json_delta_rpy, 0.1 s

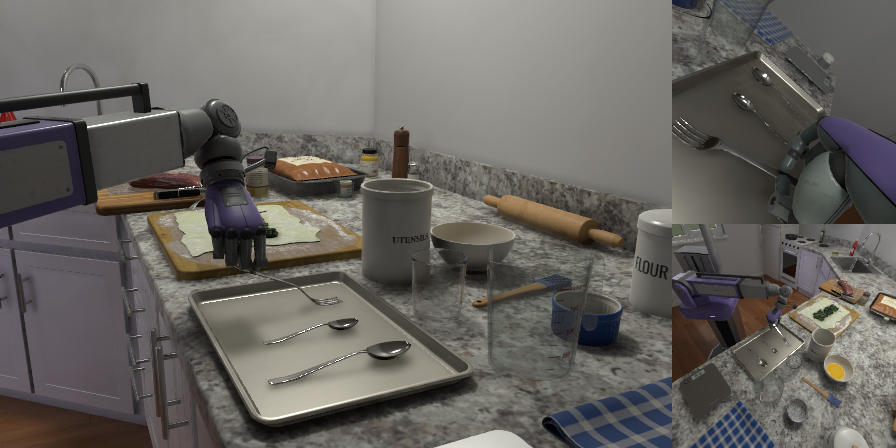R 234 546 66, -3 3 -100, 72 -69 -4, 0, tips 18 37 105, 20 55 104, 7 33 73, -8 28 67, -17 31 59. Camera 652 -182 366, -35 90 -26, 93 36 0

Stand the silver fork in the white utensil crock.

{"arm": {"position": {"x": 4.1, "y": 4.5, "z": 13.1}, "rotation": {"roll": -0.3, "pitch": 0.2, "yaw": 3.9}}}
